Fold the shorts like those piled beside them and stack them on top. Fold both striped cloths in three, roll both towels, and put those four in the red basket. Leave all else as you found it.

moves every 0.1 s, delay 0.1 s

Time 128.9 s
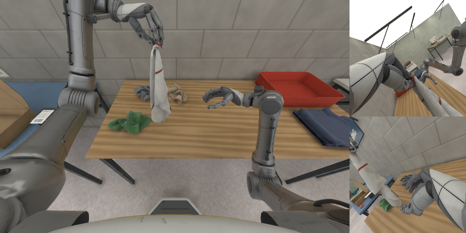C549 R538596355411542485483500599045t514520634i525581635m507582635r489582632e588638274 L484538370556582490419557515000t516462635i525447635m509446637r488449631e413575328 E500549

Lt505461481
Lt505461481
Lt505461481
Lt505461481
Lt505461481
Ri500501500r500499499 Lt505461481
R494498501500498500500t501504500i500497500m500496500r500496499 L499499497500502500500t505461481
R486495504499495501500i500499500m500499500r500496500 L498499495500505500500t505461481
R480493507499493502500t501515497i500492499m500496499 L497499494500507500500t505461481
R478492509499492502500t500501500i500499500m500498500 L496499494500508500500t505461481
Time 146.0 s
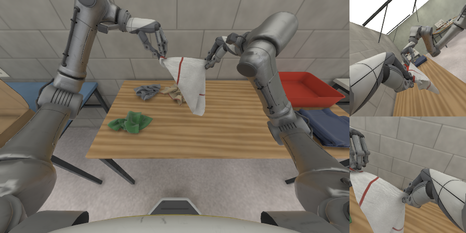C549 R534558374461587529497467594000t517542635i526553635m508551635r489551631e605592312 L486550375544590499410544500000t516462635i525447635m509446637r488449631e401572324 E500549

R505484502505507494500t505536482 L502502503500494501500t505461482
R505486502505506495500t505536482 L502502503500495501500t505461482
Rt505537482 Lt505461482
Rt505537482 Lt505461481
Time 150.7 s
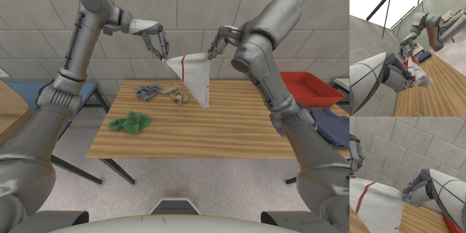C549 R537552377473587540503459591010t518546634i527555636m507588636r489589632e605585316 L487552377542591504410542492000t517461635i525446636m509445637r488449631e400572324 E500549

Lt505461481
Lt505461481
Lt505461481
Lt505461481
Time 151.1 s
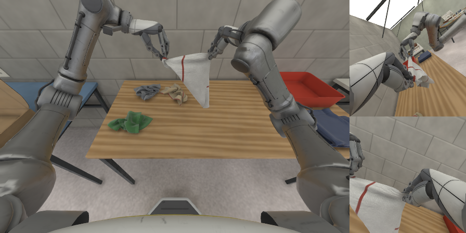C549 R537552377473587540503459591010t518546634i527555636m507588636r489589632e605585316 L487552377542591504410542492000t517461635i525446636m509445637r488449631e400572324 E500549

Lt505461481
Lt505461481
Lt505461481
Lt505461481
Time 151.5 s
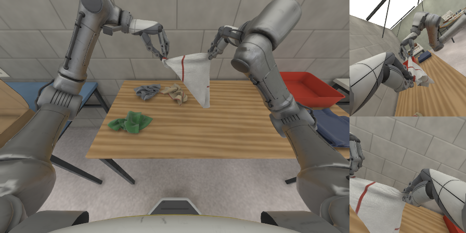C549 R537552377473587540503459591010t518546634i527555636m507588636r489589632e605585316 L487552377542591504410542492000t517461635i525446636m509445637r488449631e400572324 E500549

Lt505461481
Lt505461481
Lt505461481
Lt505461481
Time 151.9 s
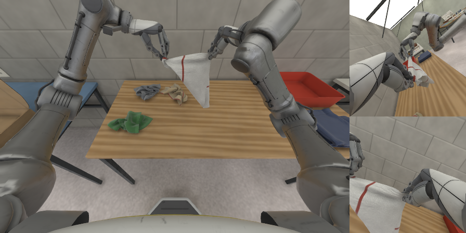C549 R537552377473587540503459591010t518546634i527555636m507588636r489589632e605585316 L487552377542591504410542492000t517461635i525446636m509445637r488449631e400572324 E500549

Lt505461481
Lt505461481
Lt505461481
Lt505461481
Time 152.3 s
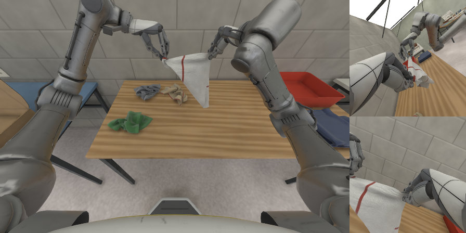C549 R537552377473587540503459591010t518546634i527555636m507588636r489589632e605585316 L487552377542591504410542492000t517461635i525446636m509445637r488449631e400572324 E500549

Lt505461481
Lt505461481
Lt505461481
Lt505461481
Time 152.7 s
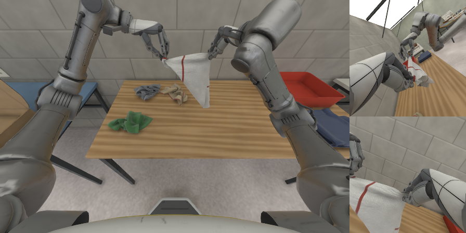C549 R537552377473587540503459591010t518546634i527555636m507588636r489589632e605585316 L487552377542591504410542492000t517461635i525446636m509445637r488449631e400572324 E500549

Lt505461481
Lt505461481
Lt505461481
Lt505461481
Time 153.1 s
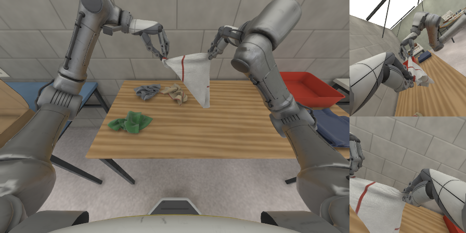C549 R537552377473587540503459591010t518546634i527555636m507588636r489589632e605585316 L487552377542591504410542492000t517461635i525446636m509445637r488449631e400572324 E500549

Lt505461481
Lt505461481
Lt505461481
Lt505461481
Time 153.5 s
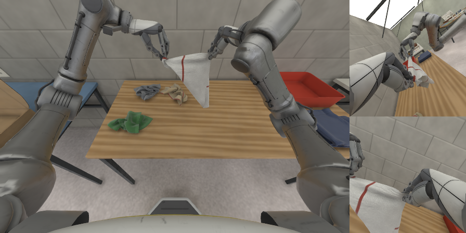C549 R537552377473587540503459591010t518546634i527555636m507588636r489589632e605585316 L487552377542591504410542492000t517461635i525446636m509445637r488449631e400572324 E500549

Lt505461481
Lt505461481
Lt505461481
Lt505461481
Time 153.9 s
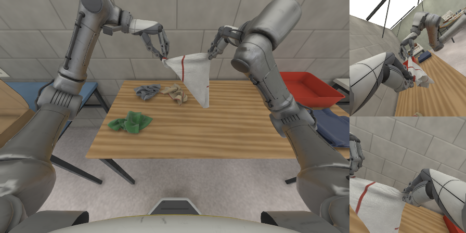C549 R537552377473587540503459591010t518546634i527555636m507588636r489589632e605585316 L487552377542591504410542492000t517461635i525446636m509445637r488449631e400572324 E500549

Lt505461481
Lt505461481
Lt505461481
Lt505461481
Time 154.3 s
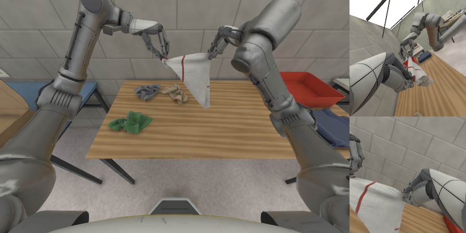C549 R537552377473587540503459591010t518546634i527555636m507588636r489589632e605585316 L487552377542591504410542492000t517461635i525446636m509445637r488449631e400572324 E500549

Lt505461481
Lt505461481
Lt505461481
Lt505461481
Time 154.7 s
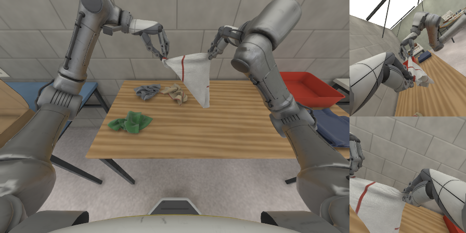C549 R537552377473587540503459591010t518546634i527555636m507588636r489589632e605585316 L487552377542591504410542492000t517461635i525446636m509445637r488449631e400572324 E500549

Lt505461481
Lt505461481
Lt505461481
Lt505461481
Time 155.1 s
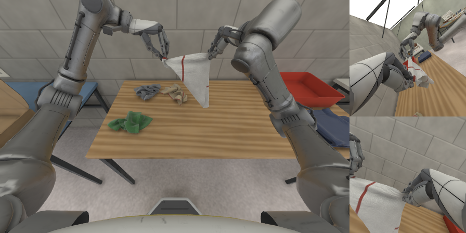C549 R537552377473587540503459591010t518546634i527555636m507588636r489589632e605585316 L487552377542591504410542492000t517461635i525446636m509445637r488449631e400572324 E500549

Lt505461481
Lt505461481
Lt505461481
Lt505461481
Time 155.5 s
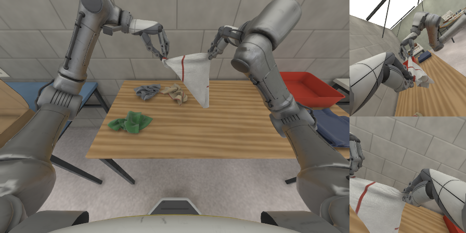C549 R537552377473587540503459591010t518546634i527555636m507588636r489589632e605585316 L487552377542591504410542492000t517461635i525446636m509445637r488449631e400572324 E500549

Lt505461481
Lt505461481
Lt505461481
Lt505461481
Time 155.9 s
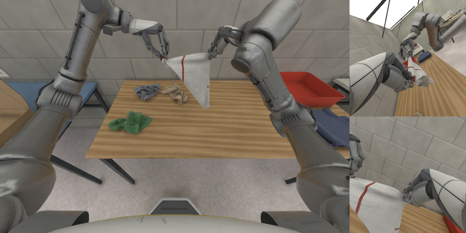C549 R537552377473587540503459591010t518546634i527555636m507588636r489589632e605585316 L487552377542591504410542492000t517461635i525446636m509445637r488449631e400572324 E500549

Lt505461481
Lt505461481
Lt505461481
Lt505461481
R500500498 L499499498t505461481
R499505499498497503500 L498497496500502499500t505461481
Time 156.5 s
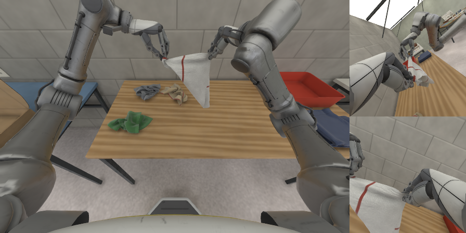C549 R537552377473587540503459591010t518546634i527555636m507588636r489589632e605585316 L487552377542591504410542492000t517461635i525446636m509445637r488449631e400572324 E500549

R497511500495495506500 L497496494500505499500t505461481
R496515500494493508500 L497495494500507499500t505461481
R496516500494493509500 L498495494500507499500t505461481
R496516500494493509500 L498495494499507498500t505461481
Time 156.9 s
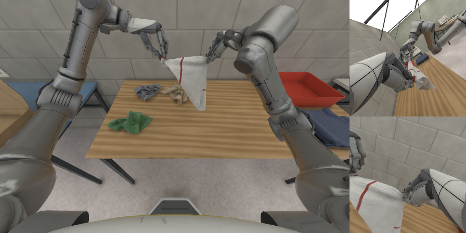C549 R535556377464587533499465594009t518546634i527555636m507588636r489589632e605589314 L486550375544590501410544498000t517461635i525446636m509445637r488449631e401572324 E500549

R496516500494493508500 L497494493499507498500t505461481
R493515499495493508500 L497494494499507498500t505461481
R492515499495494508500 L497494494500506499500t505461481
R491515499494494508500 L497495494500506499500t505461481
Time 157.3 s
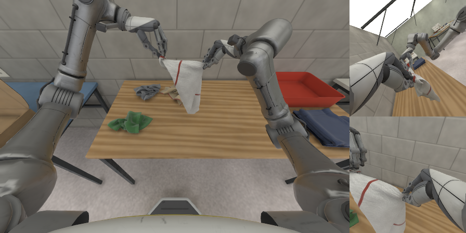C549 R532563377451584521494472596009t518546634i527554636m507588636r489589632e604597310 L485549373546589496412546506000t517461635i525446636m509445637r488449631e402571325 E500549

R491514499494494508500 L497495493499507499500t505461481
R490514499494493508500 L498495494499507499500t505461481
R490514499494493508500 L498495494499507498500t505461481
R489513498495494509500 L498495494500507498500t505461481
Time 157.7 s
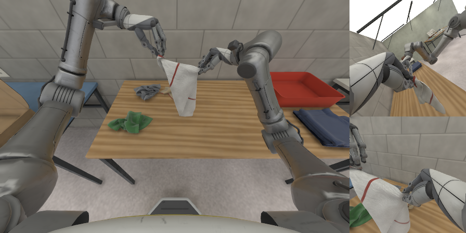C549 R528569376440580509487480597009t518546634i527554636m507588636r489589632e602603308 L484547371547588491413548514000t517461635i525446636m509445637r488449631e403570326 E500549

R487512497495494508500 L497495494500506499500t505461481
R485512497494494508500 L497494493499506499500t505461481
R485511497494493508500 L498494493499507499500t505461481
R486512497495493508500 L498495494500507498500t505461481
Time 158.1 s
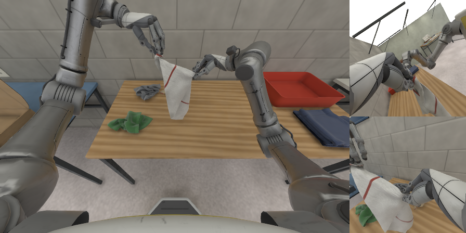C549 R522574375431572497481486597009t518546634i527554636m507588636r489589632e599608306 L483545368548587486416550521000t517461635i525446636m509445637r488449631e405569326 E500549

R486512497495494508500 L498495494500507498500t505461481
R484511496494494508500 L498495494499506499500t505461481
R482509494494494508500e484512498 L498494493499506499500t505461481e504493503
R481508494494494508500 L498495494500507498500t505461481
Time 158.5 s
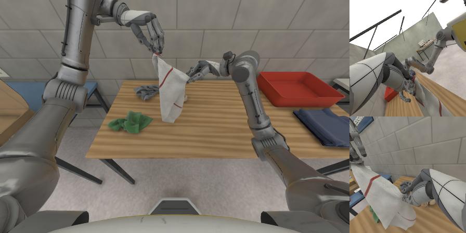C549 R515579373424564484473491596009t518546634i527554636m507588636r489589632e595613304 L483543366548585481420552529000t517461635i525446636m509445637r488449631e407568327 E500549

R481508494495494508500 L497495494500507498500t505461481
R482508494495493508500 L498495494499507498500t505461481
R482508493495493508500 L498495494499506499500t505461481
R481506492494494508500 L498495493500506499500t505461481
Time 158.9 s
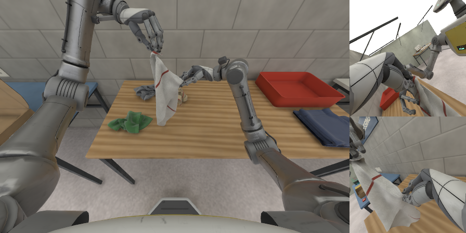C549 R507582371420553472464495593009t518546634i527554636m507588636r489589632e589617303 L482541364549584475424555536000t517461635i525446636m509445637r488449631e408566328 E500549

R480505491494494508500 L498495493500507499500t505461481
R480504490494494508500 L498495493500507498500t505461481
R480504491495494508500 L498495494499507498500t505461481
R479504491495494508500 L498494494499506499500t505461481
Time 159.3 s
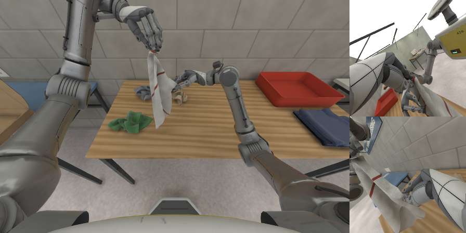C549 R499584367417541461457499590009t518546634i527554636m507588636r489589632e583621302 L481540362548583471429556543000t517461635i525446636m509445637r488449631e410565329 E500549

R480503491495494508500 L499495494500506499500t505461481
R488501493496496505500 L499496496500504499500t505461481
Lt505461481
Lt505461481
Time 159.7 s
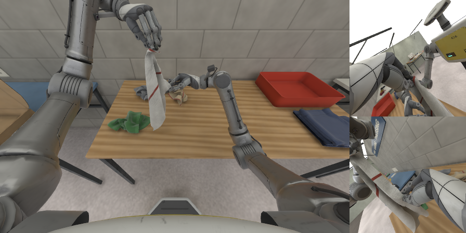C549 R492585364417531453451500587009t518546634i527555636m507588636r489589632e578623301 L480538360547582467433558547000t517461635i525446636m509445637r488449631e412563330 E500549

L501499498t505461481
Lt505461481
R500499499 Lt505461481
Lt505461481
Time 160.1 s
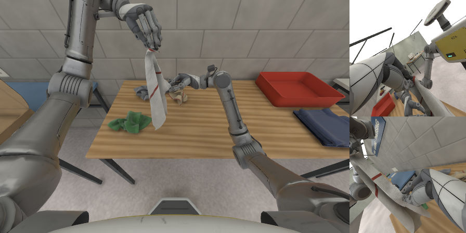C549 R492585364417531453451500587009t518546634i527555636m507588636r489589632e577623301 L480538360547582467433557547000t517461635i525446636m509445637r488449631e412563330 E500549

Lt505461481
Rt500501498i496496497m500478500r500483500 Lt505461481
Rt497481500i497516498m500481500r500484500 Lt505461481
Rt496475499i496527497m500489499r500488499 Lt505461481
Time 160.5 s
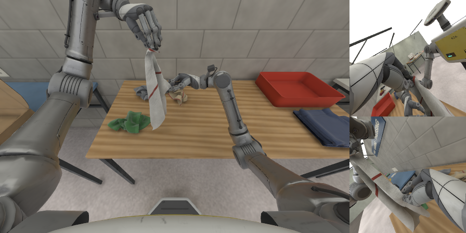C549 R492585364417531453451500587005t518546633i526557636m507577636r489580632e577623301 L480538360547582467433557547000t517461635i525446636m509445637r488449631e412563330 E500549

Rt496473499i495532496m500503499r500499499 Lt505461481
Rt499491501i500511501r500502500 Lt505461481
Rt500502501i502496502 Lt505461481
Ri502490502 Lt505461481
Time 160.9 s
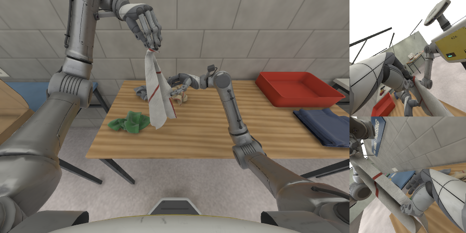C549 R492585364417531453451500587042t514521634i523583634m507575635r489575631e577623301 L480538360547582467433557547000t517461635i525446636m509445637r488449631e412563330 E500549

Ri501494501 Lt505461481
Rt500502500 Lt505461481
Lt505461481
Lt505461481
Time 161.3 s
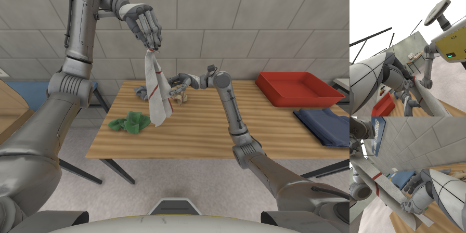C549 R492585364417531453451500587033t515526634i525575636m507575635r489576631e577623301 L480538360547582467433557547000t517461635i525446636m509445637r488449631e412563330 E500549

Lt505461481
Lt505461481
Lt505461481
Lt505461481
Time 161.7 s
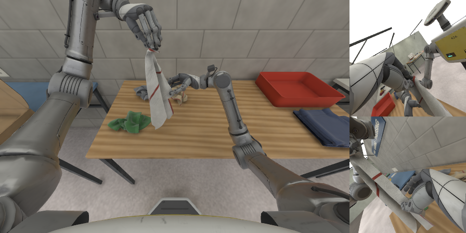C549 R492585364417531453451500587032t515527634i525575636m507575635r489576631e577623301 L480538360547582467433557547000t517461635i525446636m509445637r488449631e412563330 E500549

Lt505461481
R502499500 Lt505461481
R506497502 Lt505461481
R510496504 Lt505461481
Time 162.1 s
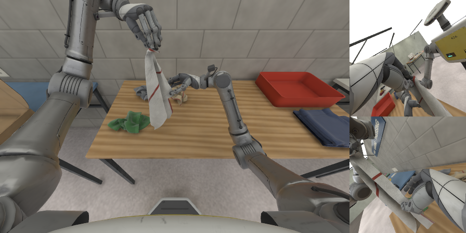C549 R493585365417531453451500587032t515527634i525575636m507575635r489576631e578623301 L480538360547582467433557547000t517461635i525446636m509445637r488449631e412563330 E500549

R512495505 Lt505461481
R512495505 Lt505461481
R512494505 Lt505461481
R510495505 Lt505461481
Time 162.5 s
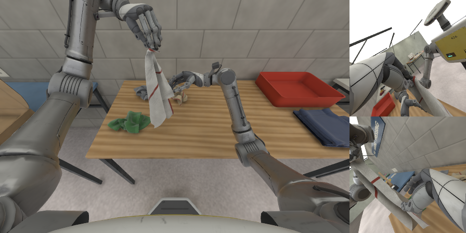C549 R497583367417531453451500587032t515527634i525575636m507575635r489576631e580621302 L480538360547582467433557547000t517461635i525446636m509445637r488449631e412563330 E500549

R506497502 Lt505461481
Lt505461481
R500499499 Lt505461481
R500499499 Lt505461481
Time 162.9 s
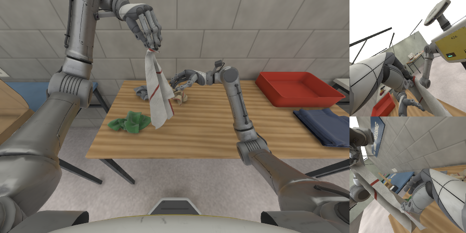C549 R500583368417531453451500587032t515527634i525575636m507575635r489576631e581620303 L480538360547582467433557547000t517461635i525446636m509445637r488449631e412563330 E500549

Lt505461481
Lt505461481
Lt505461481
Lt505461481
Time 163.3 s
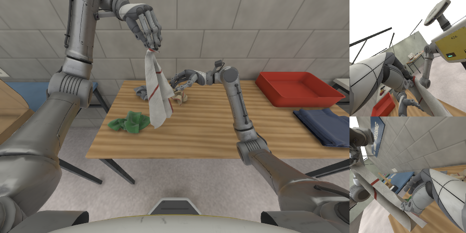C549 R500583368417531453451500587032t515527634i525575636m507575635r489576631e581620303 L480538360547582467433557547000t517461635i525446636m509445637r488449631e412563330 E500549

Lt505461481
Lt505461481
Lt505461481
Lt505461481
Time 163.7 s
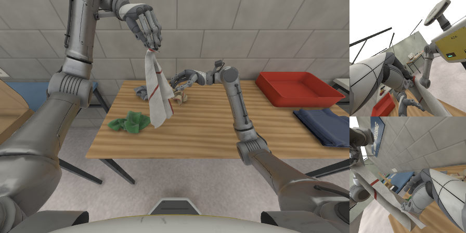C549 R500583368417531453451500587032t515527634i525575636m507575635r489576631e581620303 L480538360547582467433557547000t517461635i525446636m509445637r488449631e412563330 E500549

Lt505461481
Lt505461481
Lt505461481
Lt505461481
Lt505461481
Lt505461481
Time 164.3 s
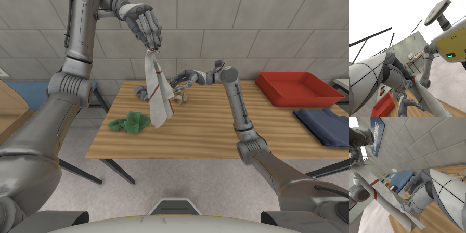C549 R500583368417531453451500587032t515527634i525575636m507575635r489576631e581620303 L480538360547582467433557547000t517461635i525446636m509445637r488449631e412563330 E500549

Lt505461481
Lt505461481
Lt505461481
Lt505461481
Lt505461481
Rt500501500i500497500m500498500r500498500 Lt505461481
R501499496t500502500m500499500r500497500 Lt505461481
R502500493t501510498i499493498m500497499 Lt505461481
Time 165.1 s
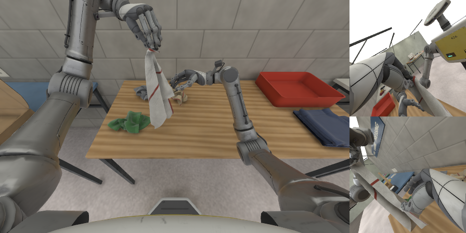C549 R500583368417531453451500587032t515527634i525574636m507575635r489575631e581620303 L480538360547582467433557547000t517461635i525446636m509445637r488449631e412563330 E500549

R503501492t500502500i500499500m500498500 Lt505461481
R504501492t500505499i500497499m500498500e499504496 Lt505461481
R503500492t499497501i500503501m500500501 Lt505461481
R502500493 Lt505461481
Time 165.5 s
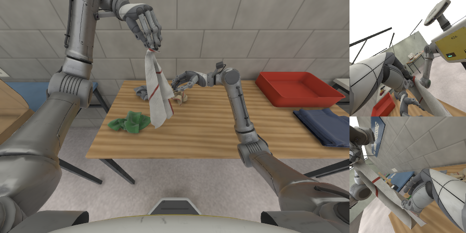C549 R501583366417531453451500587023t516532633i525570635m507572635r489573631e582622301 L480538360547582467433557547000t517461635i525446636m509445637r488449631e412563330 E500549

R498501494 Lt505461481
R494502494 Lt505461481
R492502494t500499500 Lt505461481
R492502494 Lt505461481
